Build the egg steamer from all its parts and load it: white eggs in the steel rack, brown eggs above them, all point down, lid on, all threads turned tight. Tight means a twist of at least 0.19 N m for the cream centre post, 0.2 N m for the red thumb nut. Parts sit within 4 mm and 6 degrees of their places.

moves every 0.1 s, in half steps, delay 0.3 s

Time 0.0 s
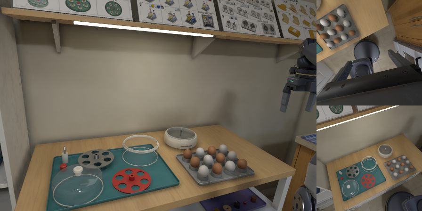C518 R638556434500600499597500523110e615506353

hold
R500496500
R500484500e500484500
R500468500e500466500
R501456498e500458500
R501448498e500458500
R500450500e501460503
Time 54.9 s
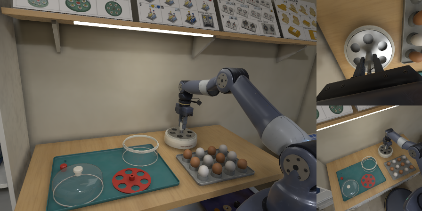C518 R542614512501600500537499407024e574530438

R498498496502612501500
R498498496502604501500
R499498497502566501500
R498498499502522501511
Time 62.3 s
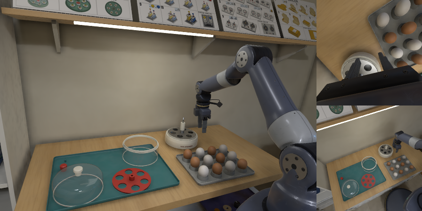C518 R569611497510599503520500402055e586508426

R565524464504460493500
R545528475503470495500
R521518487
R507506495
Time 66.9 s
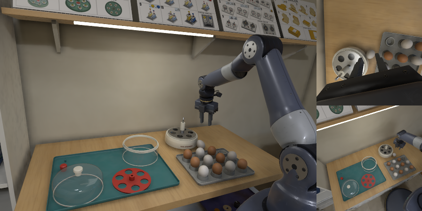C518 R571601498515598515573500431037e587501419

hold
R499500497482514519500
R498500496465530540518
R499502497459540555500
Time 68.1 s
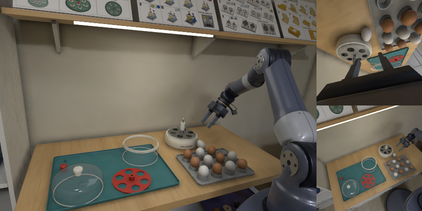C518 R569602497440579489521503402055e605510431

R501568498501514505500
R499540497502506501500
hold
hold
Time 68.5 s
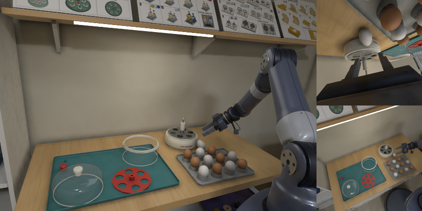C518 R568615496427567516481503402055e609510432

R501500498
R501504498
R499524497499500502500
R499546497498500503500
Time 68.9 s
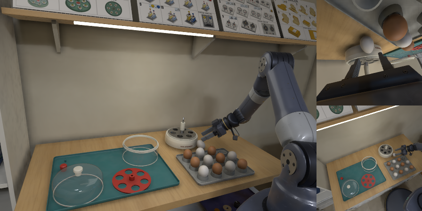C518 R568620496427566518478503402055e609513434

R498554499
R499548497499502502500
R499530497
hold
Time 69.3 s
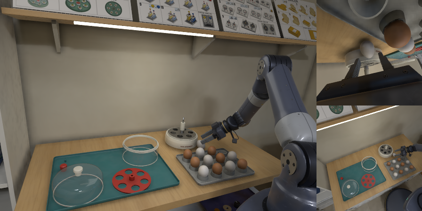C518 R568626496427565518478502402055e609517437

hold
R499498497500500500482
hold
hold
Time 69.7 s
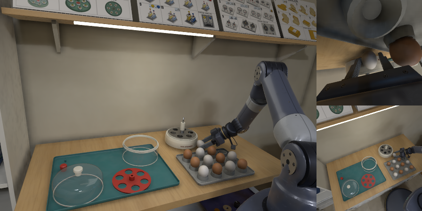C518 R567632496426565518478501403055e609522440

hold
hold
R501498498500500500494
hold
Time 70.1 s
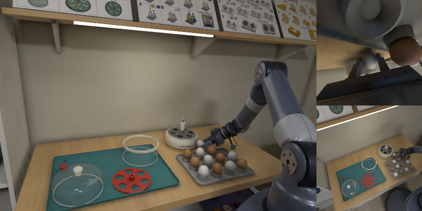C518 R567632496426565518478501403042e609522440

hold
R504466498500498500500
R510432494499496497500
R531426483499492490500
R552442475497486482500
R569470468492482458500
R574498464490482434500
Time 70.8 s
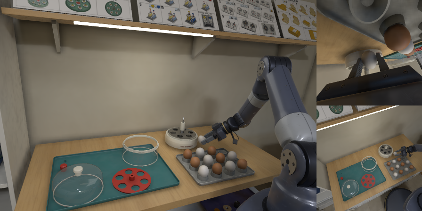C518 R569623495427566516480501402042e610517437

R561508471490484418500
R547508479493488413500
R537506484497490410500
R534504485499492407500
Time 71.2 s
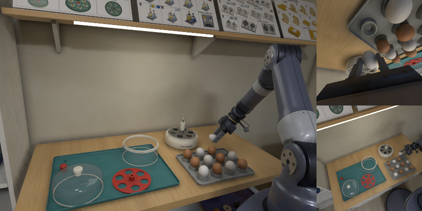C518 R583619488454589504493500400042e610506428

R533506487500494408500
R532510489502494413500
R526514492503494423500
R517516494503494439500
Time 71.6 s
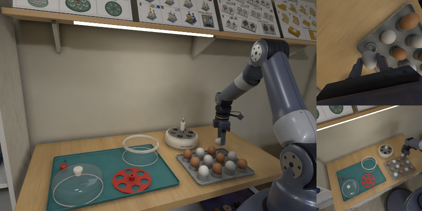C518 R591620485518598500500500400042e596503424

R510512494502496469500
R504504498502498489500
hold
R501500498
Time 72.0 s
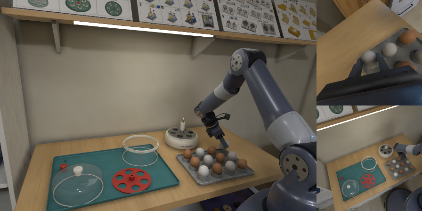C518 R596623483563578503504500400042e581512429

hold
hold
R502500497
hold
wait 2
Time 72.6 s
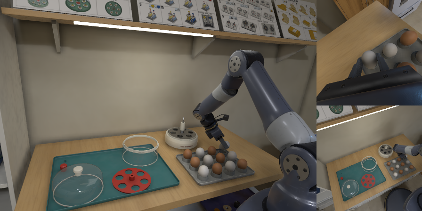C518 R596623483564577503505500400042e580514429

R501506498
R501514498498500499500
R500516500
R500516500
R501512498
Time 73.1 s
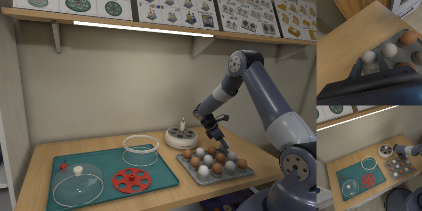C518 R596624483564577503505500400042e580514430

R501508498
hold
hold
R501500498500500500510
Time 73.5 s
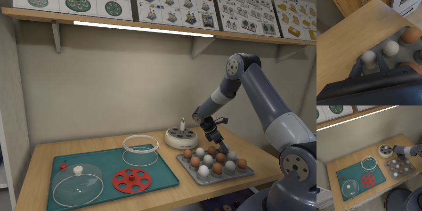C518 R596628483564577503505499400042e579517431

R501500498500500500508
hold
hold
R503492499501500503500
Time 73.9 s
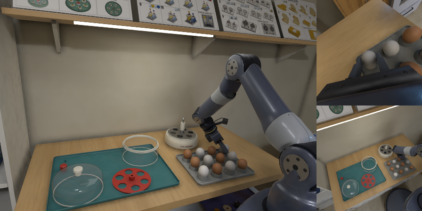C518 R596628483564576503505499400043e579517432

R501464498501500514500
R502436497498500531505
R500442496497500561500
R500468496496500583500
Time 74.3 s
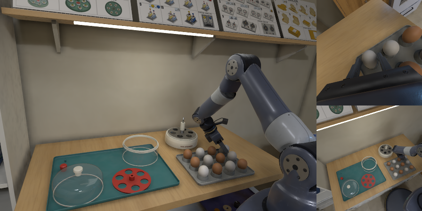C518 R596628483564577503505500400050e579516431

R500492500497498581500
R499508502499498562500
R499510502499500534500
R500504500499500513500
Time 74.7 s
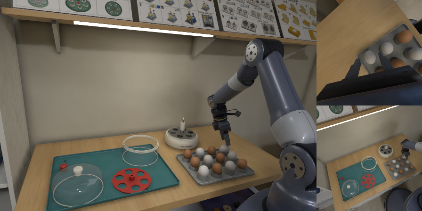C518 R596618482528596501505499400055e593502422

hold
hold
R501520498
R501542498501500498500
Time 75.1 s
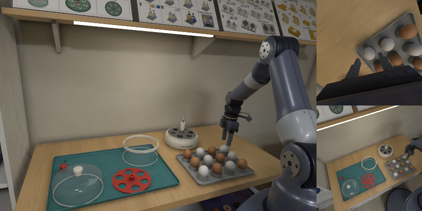C518 R596619483499600500506500400055e602501422

R501548498499500497500
R501538498
R501522498501500498500
hold
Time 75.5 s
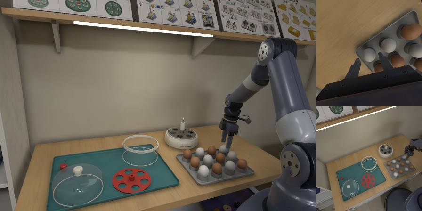C518 R596624483499600500506500400055e601503424

hold
R500498500500500500482
hold
R501500498
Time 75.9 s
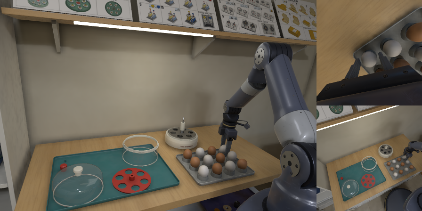C518 R596629483500600500506500400055e601506427

hold
hold
hold
R501500498500500500494
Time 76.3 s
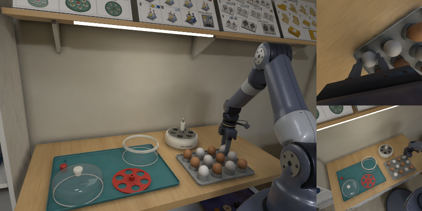C518 R596629483500600500506500400043e601506427

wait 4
R493470500500500496500
R482442503501498491500
R457440510502492480500
R434454517503488467500
R417462524504486461500
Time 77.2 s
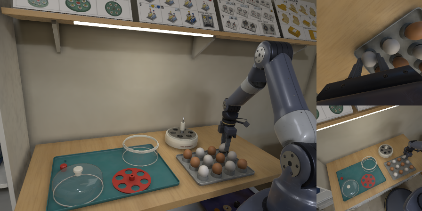C518 R595625483503600500506500400042e600505426

R415470523507486460500
R415472523508486458500
R415472523508486458500
R413470523510484459500
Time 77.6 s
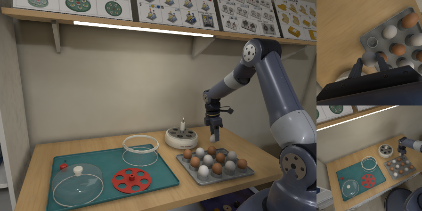C518 R580615487526596504515500401042e588504423

R414472522511484460500
R414472522511484460500
R413474523512484459500
R420490523515486462500
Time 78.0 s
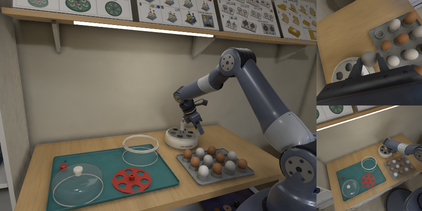C518 R561609492554583515526500404042e570512423

R431510520514488469500
R462532510507492481500
R489544503502496492500
R502532501
